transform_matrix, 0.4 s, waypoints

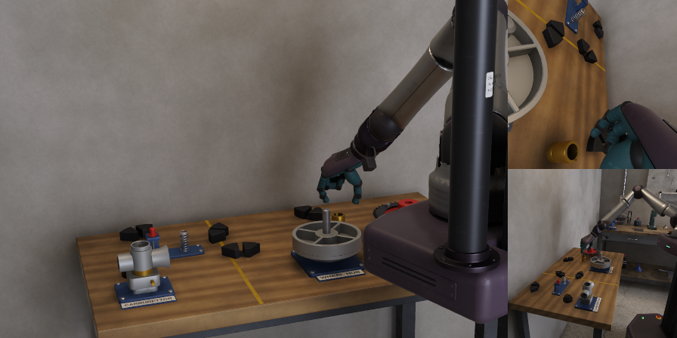R 637 -215 908, 22 -27 -94, 77 64 -1, 35, tips 15 13 124, 15 81 125, 6 44 74, -10 40 66, -22 39 60. Camera -779 991 1563, 79 -54 -30, -57 -82 -4
matrix: -0.605 0.766 0.217 0.637 0.716 0.643 -0.272 -0.215 -0.348 -0.009 -0.937 0.908; gripper: 0.035; thumb: 0.015 0.013 0.124; index: 0.015 0.081 0.125; middle: 0.006 0.044 0.074; ring: -0.010 0.040 0.066; little: -0.022 0.039 0.060

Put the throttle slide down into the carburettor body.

matrix: -0.594 0.774 0.222 0.636 0.725 0.634 -0.269 -0.214 -0.349 0.001 -0.937 0.905; thumb: 0.015 0.012 0.125; index: 0.016 0.081 0.125; middle: 0.006 0.044 0.075
